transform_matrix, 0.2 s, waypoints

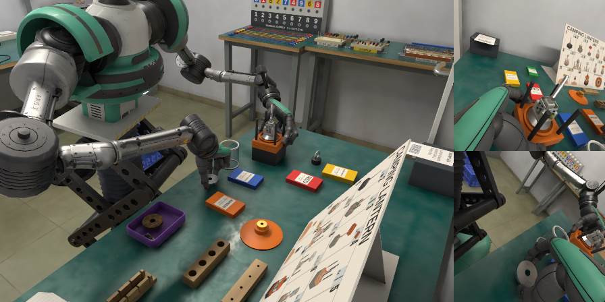R 322 -95 17, 1 0 -100, -7 100 0, 40, tips 15 21 124, 24 75 126, 6 76 125, -9 40 60, -21 39 54. L 444 98 60, -17 -82 -55, -98 20 0, 71, tips 15 -5 125, 24 -91 126, 6 -91 125, -10 -43 56, -22 -42 51. Base. Camera 616 -802 561, -28 81 -52, 95 32 -1
right matrix: -0.998 -0.069 0.008 0.322 -0.069 0.998 0.004 -0.095 -0.008 0.003 -1.000 0.017; gripper: 0.040; thumb: 0.015 0.021 0.124; index: 0.024 0.075 0.126; middle: 0.006 0.076 0.125; ring: -0.009 0.040 0.060; little: -0.021 0.039 0.054
left matrix: -0.115 -0.979 -0.168 0.444 -0.537 0.204 -0.818 0.098 0.836 -0.004 -0.549 0.060; gripper: 0.071; thumb: 0.015 -0.005 0.125; index: 0.024 -0.091 0.126; middle: 0.006 -0.091 0.125; ring: -0.010 -0.043 0.056; little: -0.022 -0.042 0.051
base: 0.000 0.000 0.000

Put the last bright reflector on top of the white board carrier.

right matrix: -0.998 -0.069 0.007 0.322 -0.069 0.998 0.004 -0.095 -0.008 0.003 -1.000 0.017; gripper: 0.025; thumb: 0.016 0.031 0.122; index: 0.023 0.071 0.125; middle: 0.006 0.071 0.124; ring: -0.009 0.041 0.057; little: -0.021 0.040 0.052
left matrix: -0.116 -0.979 -0.168 0.444 -0.537 0.204 -0.818 0.098 0.835 -0.005 -0.550 0.059; gripper: 0.056; thumb: 0.016 -0.029 0.123; index: 0.022 -0.078 0.127; middle: 0.006 -0.078 0.123; little: -0.021 -0.041 0.052
